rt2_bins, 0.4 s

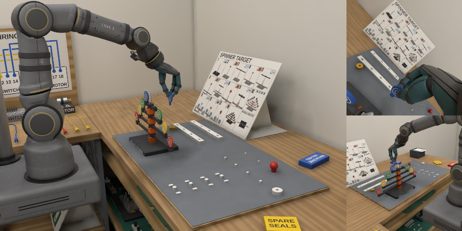R 471 79 194, 0 -1 -100, 100 -2 0, 0, tips 13 33 104, 20 44 105, 5 45 105. Base. Camera -5 -1045 487, 38 88 -29, 91 -41 -4

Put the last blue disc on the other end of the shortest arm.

0 92 120 134 128 128 128 255 128 128 128 128 128 128 128 128 128 128 128 128
